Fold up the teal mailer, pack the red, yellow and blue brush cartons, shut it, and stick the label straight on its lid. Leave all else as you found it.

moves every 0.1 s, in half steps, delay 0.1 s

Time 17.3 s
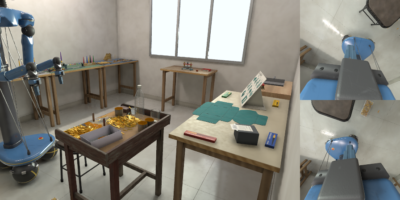C518 R272628669509600499490500400000e190591674 L282628772509600499490500400000e200591782

B507530474
B506525478
B505520482
B503515487
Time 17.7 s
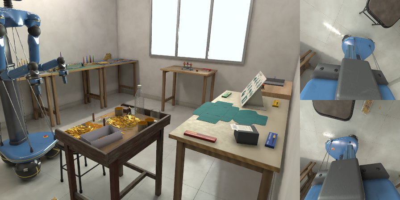C518 R272628675508600499483500401000e190591685 L289628776509600498483500401000e208591792

B502509492
B501504497
B501504498
B502508497
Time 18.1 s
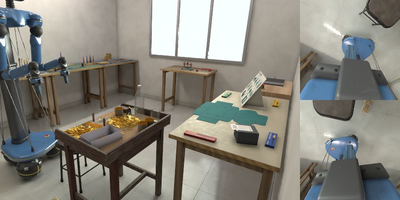C518 R271628676508600499482500402000e190591688 L290628777509600498482500402000e210591795

B505514495
B508521493
B510528491
B512533489
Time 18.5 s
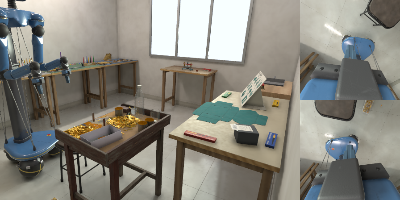C518 R274628682509600499480501402000e194591696 L295628782509600498480500402000e216591802

B514538487
B515542485
B517547483
B519551482
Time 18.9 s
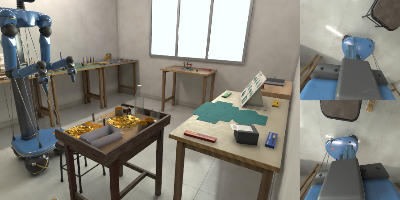C518 R282628695508600498475500403000e202591713 L307628795509600498475500403000e228591818

B521555481
B522558480
B523561479
B524564478
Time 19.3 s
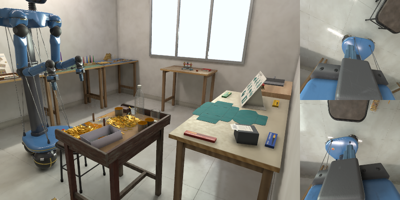C518 R293628713508600498469500405000e214591735 L325628811508600497469500405000e248591839

B524565477
B525566476
B525567476
B525567476
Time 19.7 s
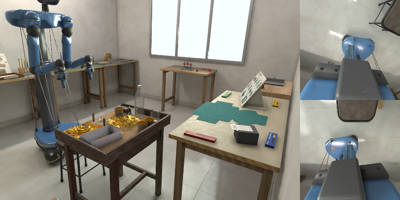C518 R307628733508600497462500407000e230591761 L346628828508600497462500407000e271591862

B525567477
B525565477
B524563478
B523561478
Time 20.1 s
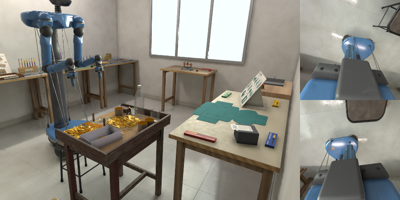C518 R323628751508600496456500410000e248591784 L368628843508600496456500410000e296591882

B522559479
B521556481
B519552482
B517548483
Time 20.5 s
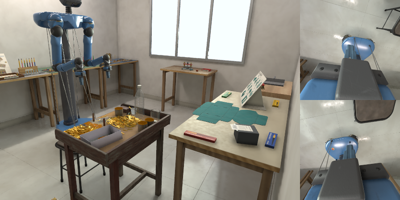C518 R337628766507600496451500413000e264591804 L388628855508600495451500413000e318591898

B515543485
B514538487
B512532488
B510527490
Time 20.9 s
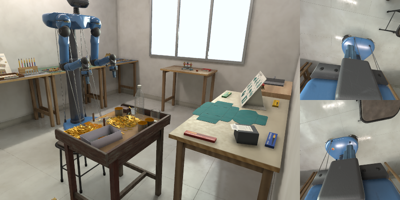C518 R348628776507600496447500415000e276591816 L402628863507600495447500415000e334591909

B508521493
B506516495
B503509497
hold
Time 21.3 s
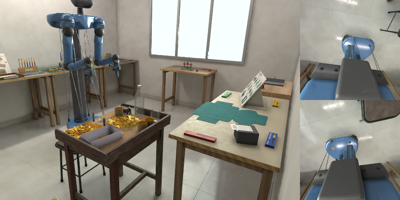C518 R352628780507600495445500416000e282591822 L409628866507600495445500416000e341591913

B502501500
B505501500
B509502500
B512503500
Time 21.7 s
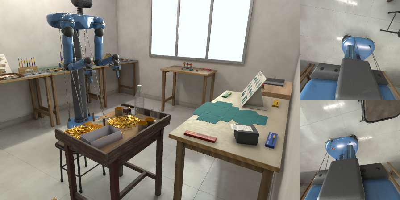C518 R353628779508600496445500416000e283591821 L409628865508600495445500416000e343591912

B515504500
B518504500
B521505500
B524506500
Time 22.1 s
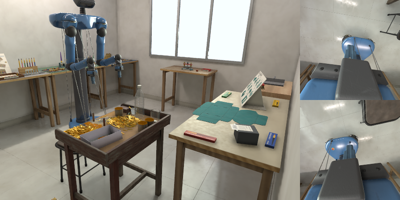C518 R361628776507600495445500416000e291591818 L417628862507600495445500416000e350591909

B527506500
B530506500
B532507500
B534508500
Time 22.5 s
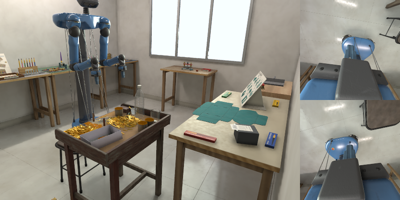C518 R374628771507600496445500416000e303591813 L430628857507600495445500416000e363591905

B536508500
B538508500
B540509500
B541509500
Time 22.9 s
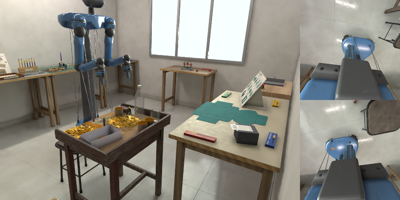C518 R390628765507600496445500416000e319591807 L446628851508600495445500416000e379591899

B542509500
B543510500
B544510500
B544510500
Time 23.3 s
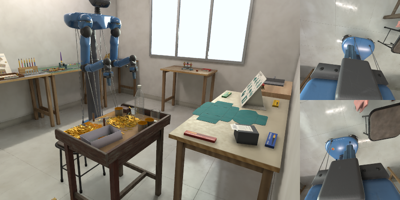C518 R408628758507600496445500416000e338591801 L464628845507600495445500416000e397591892

B544510500
B544510500
B544510500
B544510500
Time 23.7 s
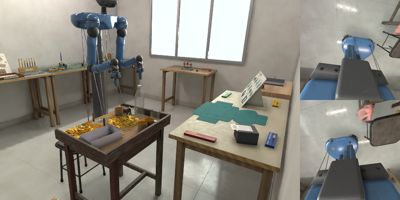C518 R427628751507600496445500416000e357591794 L483628838507600495445500416000e416591885

B543509500
B542509501
B540509501
B539509500
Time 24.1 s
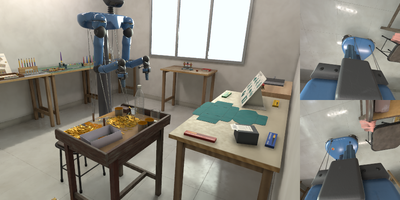C518 R445628745507600496446500416000e375591787 L501628831507600495446500416000e434591878

B537508499
B535508500
B532507500
B530507500
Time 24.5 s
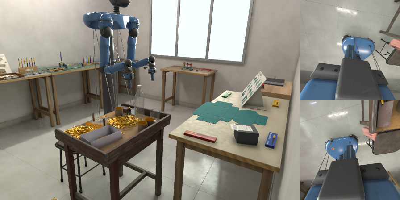C518 R460628739507600496446500416000e390591781 L516628825507600495446500416000e449591873

B528506500
B526506500
B523505500
B519504500
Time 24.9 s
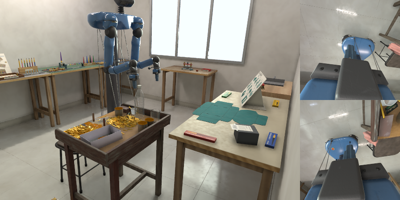C518 R471628735507600496446500416000e401591777 L527628821507600495445500416000e460591868

B516504500
B513503500
B510502500
B506501500
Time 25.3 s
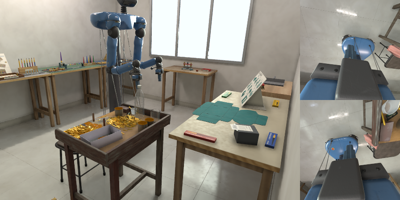C518 R477628733507600496446500416000e406591775 L533628819507600495445500416000e466591866

B503501500
hold
hold
hold
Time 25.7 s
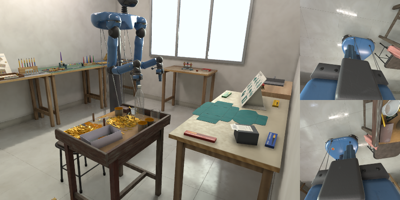C518 R478628733507600496446500416000e407591775 L534628819507600495445500416000e466591866

hold
hold
R488524471 L486524469
R476544446 L474544444
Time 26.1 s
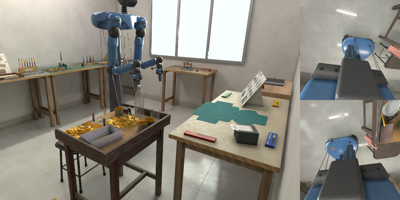C518 R477630730507600496446500416000e407591775 L533630816507600495446500416000e467591867

R479534460 L481532459
hold
R498500498 L500500498
hold
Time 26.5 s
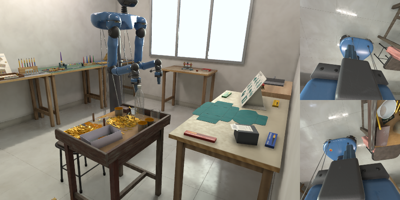C518 R474634725507600496446501416000e408591776 L530634811507600495446500416000e468591867

hold
hold
L498498498
hold
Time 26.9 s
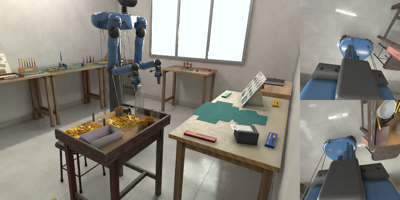C518 R474634725507600496446500416000e408591776 L530634811507600495446500416000e468591867

hold
hold
R500496500 L500494500
R500484500e500484500 L500482500e500484500
R500470500e500468500 L500472500e500468500
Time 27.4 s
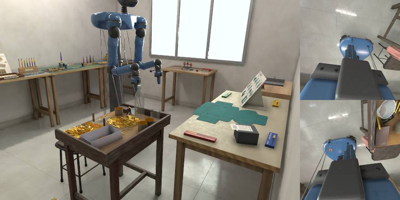C518 R474634725507600496446500416000e408589776 L530633811507600495446500416000e468590867

R500468500e500464500 L500470500e500466500
R500480500e500478500 L500480500e500478500
L500492500
hold
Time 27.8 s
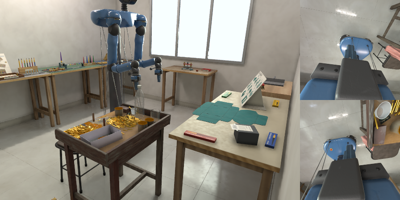C518 R474628725507600496446500416000e408584776 L530628811507600495445500416000e468584867

R500500500
hold
hold
hold
B502500500
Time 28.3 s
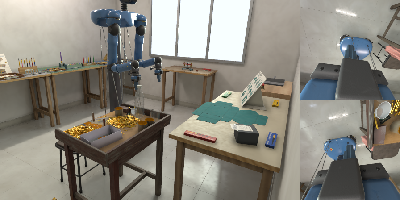C518 R474628725507600496446500416000e408584776 L530628811507600495445500416000e468585867

B505499500
B509499500
B512499500
B514499500
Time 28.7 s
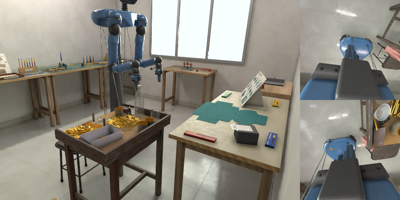C518 R477628723508600495446500416000e411584774 L532628809508600495445500416000e471585865

B516498500
B519498499
B522498499
B524498500
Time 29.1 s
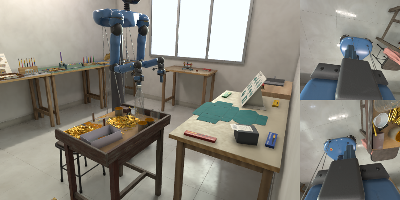C518 R483628718507600495445500416000e417584769 L539628803508600495445500416000e477585860

B527497500
B529497499
B531497499
B533497500
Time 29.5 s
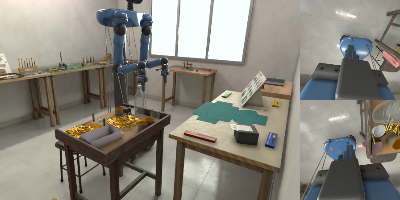C518 R493628710507600496445500416000e427584761 L549628795507600495445500416000e487585852

B535496500
B537496499
B538496499
B540496499
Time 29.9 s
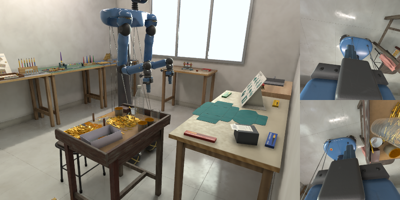C518 R505628699507600495445500416000e440584751 L561628785507600495445500416000e500585841

B541496500
B542496500
B543496499
B544496499
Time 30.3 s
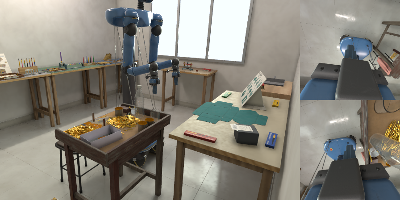C518 R520628687507600495445500417000e454584739 L576628773507600495445500417000e515585829

B544495499
B544495499
B544495499
B545496500
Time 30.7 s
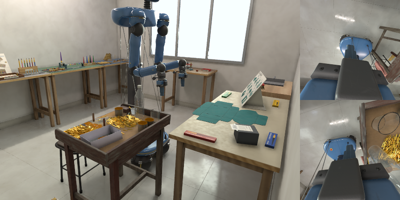C518 R535628675507600496445500417000e469584727 L591628760507600495445500417000e530585817

B544496500
B544496499
B543496499
B543496499
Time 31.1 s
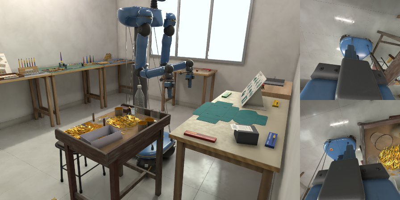C518 R550628662507600495445500417000e484584714 L607628747507600495445500417000e545585804

B542495499
B540495499
B539496500
B538497500
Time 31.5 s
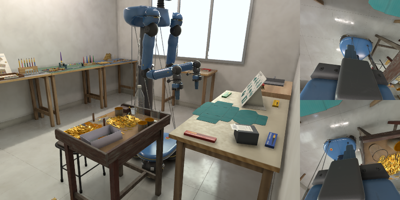C518 R564628650507600496444500417000e498584703 L621628735507600495444500417000e559585793

B536497499
B534496499
B532496500
B530497500
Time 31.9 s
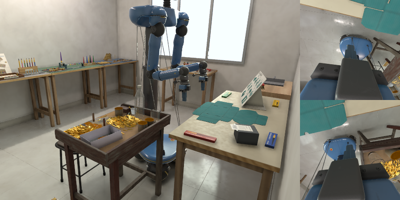C518 R576628641507600495444500417000e510584693 L633628726507600495444500417000e571585783

B528498499
B526497499
B523497500
B520498500
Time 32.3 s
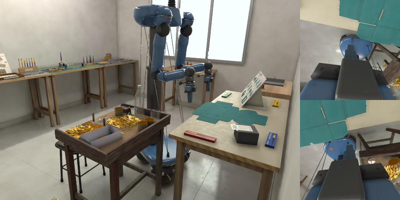C518 R584628633507600495444500417000e519584685 L642628718507600495444500417000e580585775

B518499500
B516499500
B513499500
B509499499
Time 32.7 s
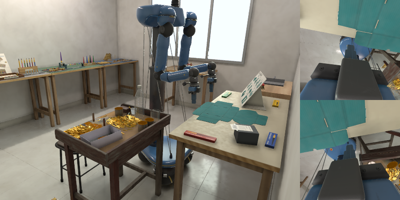C518 R590628629507600495444500417000e525584681 L647628713507600495444500417000e586585771

B506499500
B504499500
hold
hold
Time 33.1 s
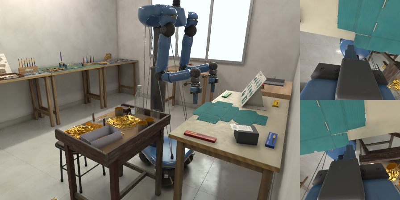C518 R591628627507600495444500417000e526584680 L648628712507600495444500417000e587585769

hold
hold
R543504517502500502540 L500512500500500502500
R584510536502500504540 L500524498502500502500
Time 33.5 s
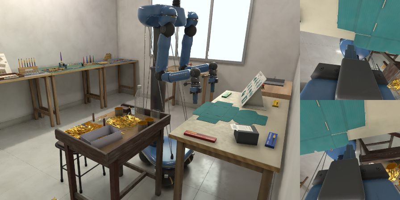C518 R594629629507600496444500417000e527585678 L648629712507600495444500417000e587585769

R599512541502500504540 L500528498504500502500
R599514541502500502540 L500528498502500504500
R601512541504498502540 L500528498502500504500
R599512543504498502540 L500528500502498502500
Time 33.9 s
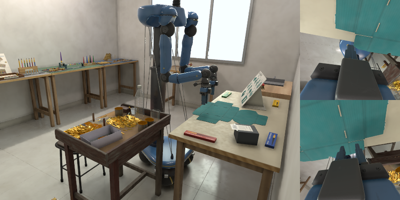C518 R616632638503600497445500417048e541585669 L648635712504600497444500417000e588585769

R593524540502500502540 L500528500502498502500
R586542538502500502528 L498528498502500504500
R572564533504500502500 L498528498502500504500
R554576526504500502500 L500528498502500502500
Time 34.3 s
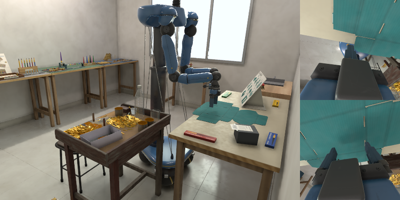C518 R635641646501600499445500417090e557583666 L648642711502600499445500417000e589585768

R529560514 L500528498502500502500
R510536505 L498524498502500504500
R500524500 L498514500
R498522500
